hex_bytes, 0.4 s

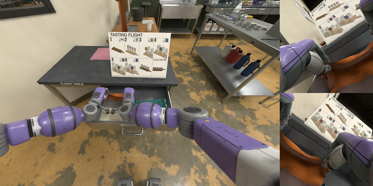R -78 517 428, 1 79 62, 2 -62 79, 0, tips 15 34 124, 21 46 124, 4 45 124, -13 47 122. L -238 517 430, 1 79 62, -1 62 -79, 0, tips 16 -41 123, 21 -57 124, 3 -47 125, -13 -48 122. Base. Head 0 50. Camera 1330, 0 77 64, 100 0 0

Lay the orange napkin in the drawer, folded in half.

7FC6F5786837802801FFF8008008008008008008008008008008008007F790378C7CC8007FDFFF800800800800800800800800800800800800800800800800800
